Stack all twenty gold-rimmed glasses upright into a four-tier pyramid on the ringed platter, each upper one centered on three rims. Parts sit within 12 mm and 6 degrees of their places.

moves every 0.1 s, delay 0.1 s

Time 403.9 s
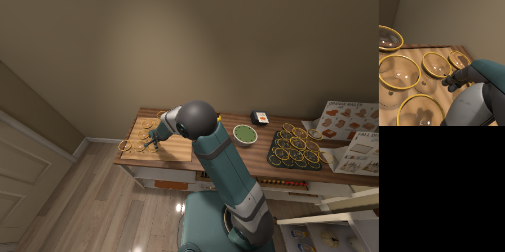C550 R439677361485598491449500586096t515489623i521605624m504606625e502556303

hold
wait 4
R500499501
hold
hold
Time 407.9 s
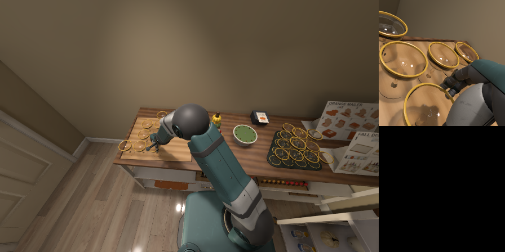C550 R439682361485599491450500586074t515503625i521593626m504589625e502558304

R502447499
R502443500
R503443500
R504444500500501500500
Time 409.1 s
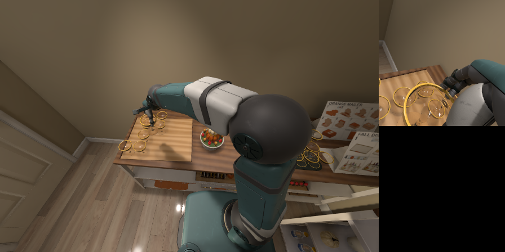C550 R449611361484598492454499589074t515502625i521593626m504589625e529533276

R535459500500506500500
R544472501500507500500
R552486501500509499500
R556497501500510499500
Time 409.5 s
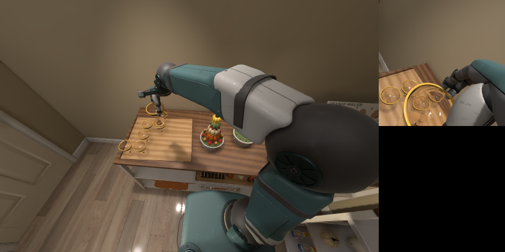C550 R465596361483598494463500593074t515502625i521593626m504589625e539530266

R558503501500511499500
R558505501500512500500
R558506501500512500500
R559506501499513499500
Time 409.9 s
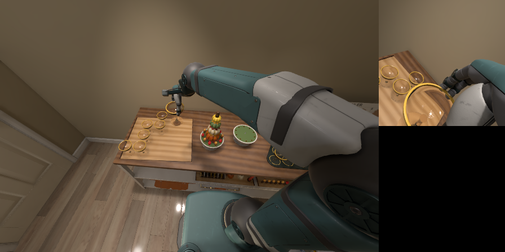C550 R488597361482598497479499598074t515502625i521593626m504589625e545530256

R560506501499513499500
R560505500500514499500
R560505500500514499500t499518500m501493500
R560505500500515499500
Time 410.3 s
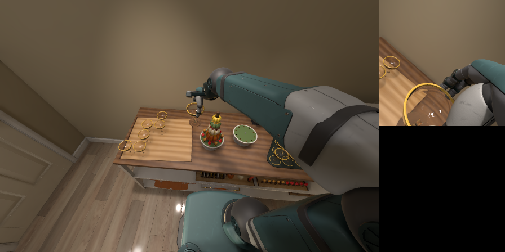C550 R513599361482598500499500600074t515502625i521593626m504589625e547530248

R560506500500515499500
R560506499500515499500
R561505499500516499500
R561505498500516499500
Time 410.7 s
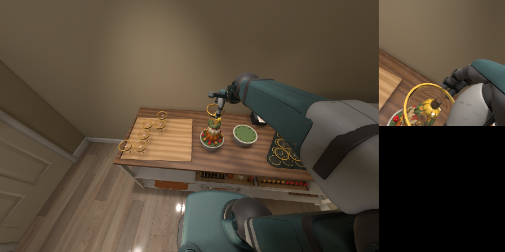C550 R536601361483598504521500598074t514503625i521593626m504589626e545531244

R561506497500516499500
R561506497500516499500
R561506497500516499500
R561505496500515499500t502518500i499488500
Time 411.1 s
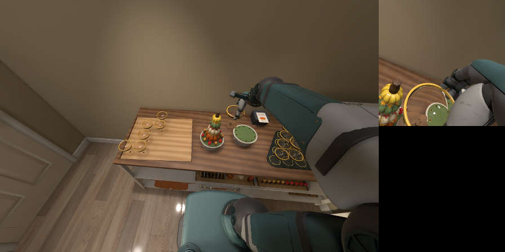C550 R564604360484598508546500589074t514503625i521593626m504589626e542530246

R560505495500515499500
R560505494500515499500
R561506494500514499500
R561506494500514499500
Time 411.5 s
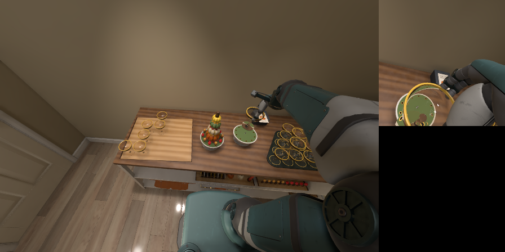C550 R588606359486598511564500577074t515502625i521593625m504589626e542530252

R561505494500513499500
R560505493500512499500
R560506493500512499500
R560506493500512500500
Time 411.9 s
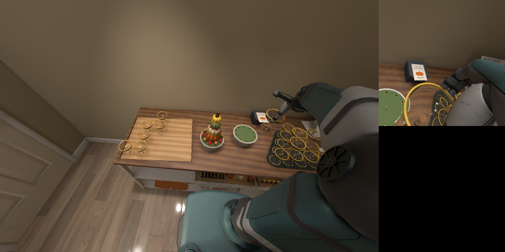C550 R609607357488598513575500566074t515502625i521593625m504589626e548530261

R560506492500511500500
R559506492500510499500
R559506492500510499500
R559506492500509499500
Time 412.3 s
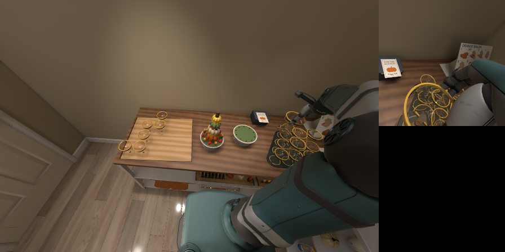C550 R633609355490598515585501553074t515502625i521593625m504589626e558532270

R559507492500509499500
R559507492500508499500
R558507493500508499500
R558509493500507499500
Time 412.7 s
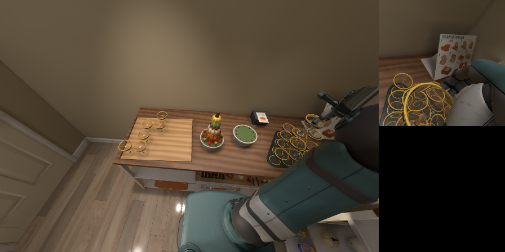C550 R658612353492598515591501542074t515502625i521593625m504589626e572537278

R555514493500507499500
R547527494500506499500
R537540495500504499500
R525550496500503499500
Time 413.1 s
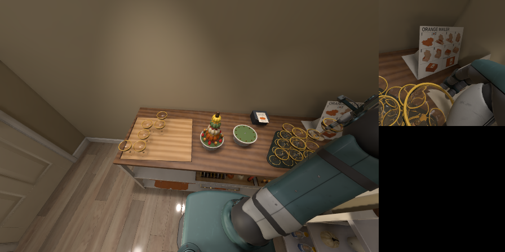C550 R679620350493598516594501534074t515502625i521593625m504589626e586545284

R514555498
R506557499
R502555499
R501544499
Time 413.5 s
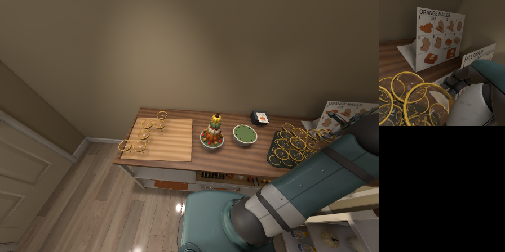C550 R684643350494599516595500532074t515502625i521593625m504589626e595553288

R500530499
R499515500
hold
R500500500
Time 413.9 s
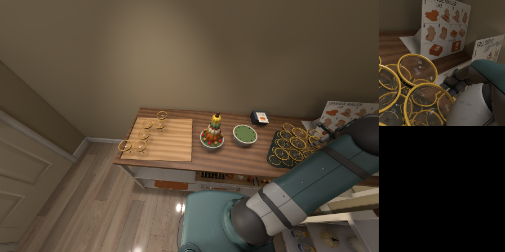C550 R684655350494599516595500532074t515502625i521593625m504589626e597556290

hold
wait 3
R499499499
hold
hold
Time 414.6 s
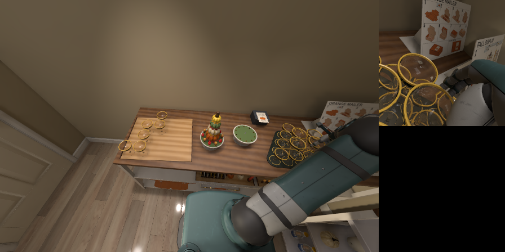C550 R684655349494599516595500532074t515502625i521593625m504589626e597556289

hold
R500506500
R500512500
R500514500
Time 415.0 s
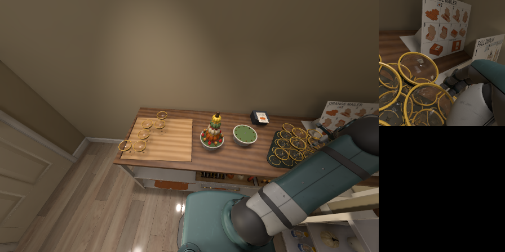C550 R684657349494599516595500532074t515502625i521593625m504589626e598557290

R500511500
R500506499
hold
hold
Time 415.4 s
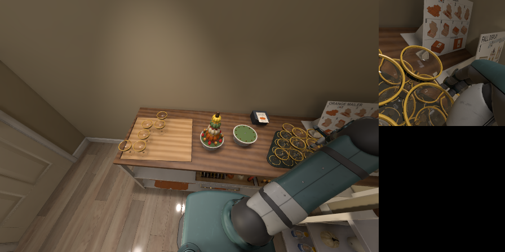C550 R684660349495599516595500532074t515502625i521593625m504589626e599558291

hold
Rt500514500i499491501m501495500
Rt500505500i500497500m500498500
Rt500499500i500501500m500501500
Rt500497500i500503500m500503500
Rt500495500i500505500m500505500
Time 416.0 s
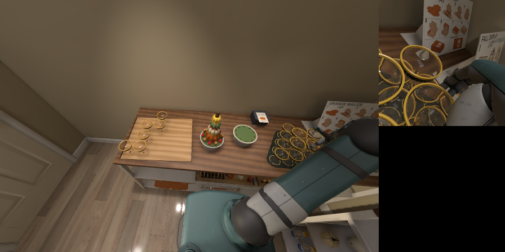C550 R684660349495599516595500532078t515500624i521595625m504590626e599558291

Rt500490499i500507500m500514500
Rt500492499i500504500m500512499
Ri500504500
Rt500499500m500502499
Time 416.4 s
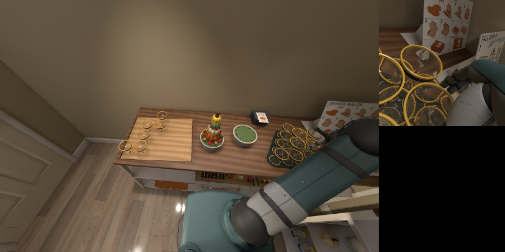C550 R684660349495599516595500532096t515491624i521601625m504603625e599558291

hold
hold
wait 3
R499486501
R496473504500499500500
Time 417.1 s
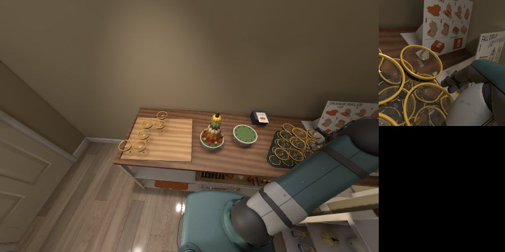C550 R684660349494599516595500532096t515491624i521603625m504603625e599557290

R482470514500496500500
R468477525499492499500
R459487533499489499500
R456495536499488500500
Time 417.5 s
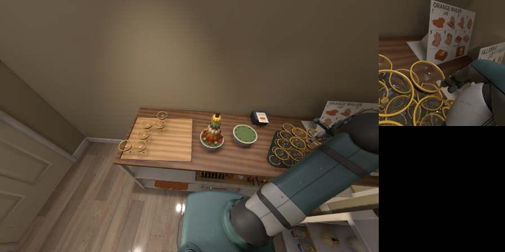C550 R675649357494599515592499539096t515491624i521603625m504603625e590551291

R455499537499488500500
R455501538499488500500
R454501538499488499500
R454501537499488499500
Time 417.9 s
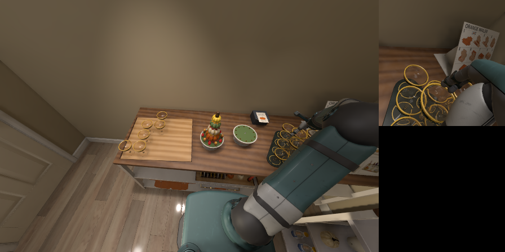C550 R653648373493599512582499557096t515491624i521603625m504603625e583549296

R454501537499488499500
R454500537499488499500
R454501537499488499500
R454501537499488499500
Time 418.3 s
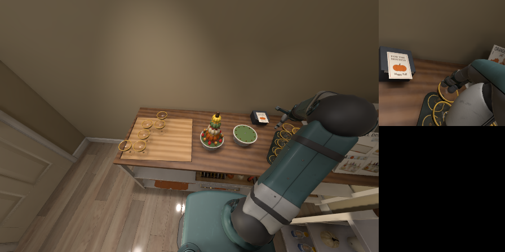C550 R637649387493599509572499570096t515491624i521603625m504603625e577549301

R453501536499488499500
R452501535499488499500
R451500534499488499500
R451500533500488499500
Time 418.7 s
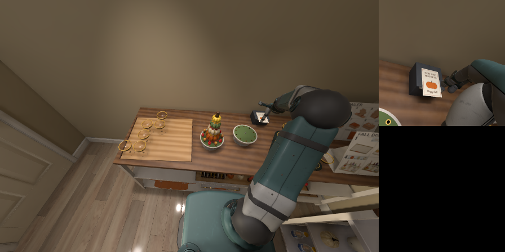C550 R617649401493600506558499582096t515491624i521603625m504603625e571551307

R450501531500488499500
R449501530499488499500
R448500528499488499500
R448501526500488499500
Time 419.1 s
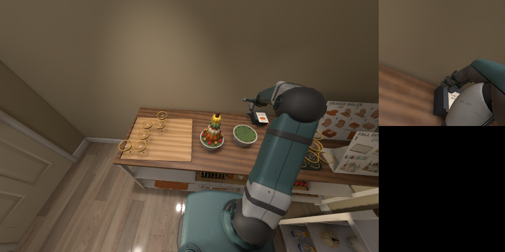C550 R596649414494600503542499591096t515491624i521603625m504603625e564553313

R447501525500488499500
R446501523500488499500
R445501521500488499500
R444500519500488499500
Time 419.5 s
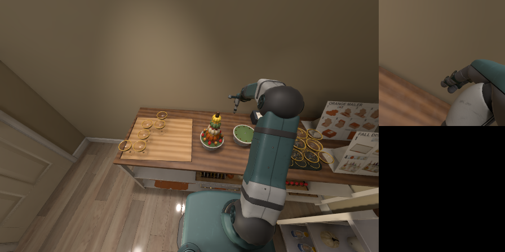C550 R573650424496600502525499597096t515491624i521603625m504603625e556556318

R443500516500488499500
R443501514500489499500
R443501511500489499500
R443501509500488498500
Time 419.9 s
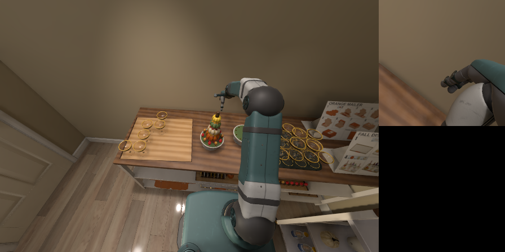C550 R549650430498600501508500600096t515491624i521603625m504603625e547559322

R442500506501488498500
R441501504501489499500
R442501500500489499500
R442501498500489499500
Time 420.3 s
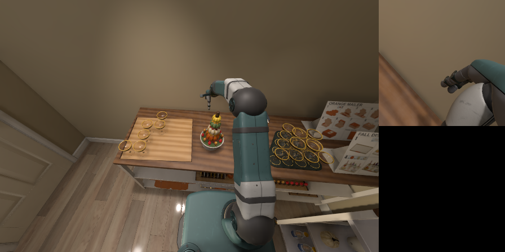C550 R525651433501600501490499599096t515491624i521603625m504603625e538562324

R442501494500489499500
R442500492500488499500
R442500489500488498500
R443501486501489499500
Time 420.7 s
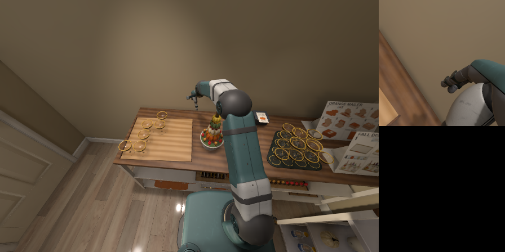C550 R501651430503600501473500596096t515491624i521603625m504603625e528563323

R444501484501489499500
R444500482500489499500
R444500482500489499500
R445501482501489499500
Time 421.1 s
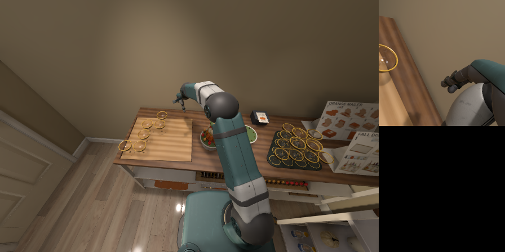C550 R477651423505600502457500590096t515491624i521603625m504603625e519564321

R445505481501489499500
R446510482500490499500
R449518483500490499500
R454527484501491499500
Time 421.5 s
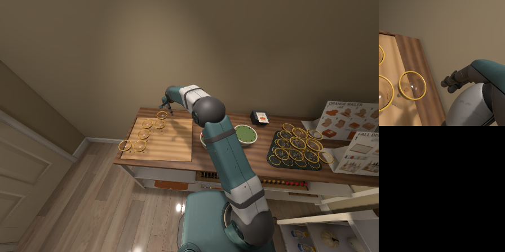C550 R454654415506600504443500582096t515491624i521603625m504603625e509569320

R464538488501493500500
R474545491500495500500
R485540495
R494530497
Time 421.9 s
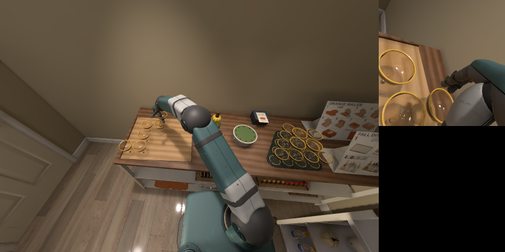C550 R441671410507600505435501576096t515491624i521603625m504603625e502580322

R498515498
R500505499
hold
hold
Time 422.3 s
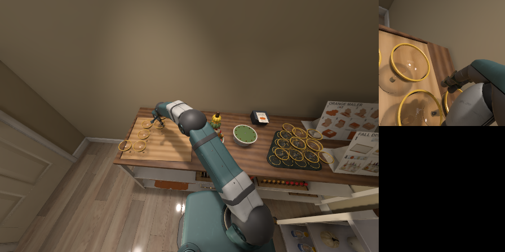C550 R440677410507600505436500576096t515491624i521603625m504603625e501582323

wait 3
R501499501
hold
hold
R500500500
R500502500
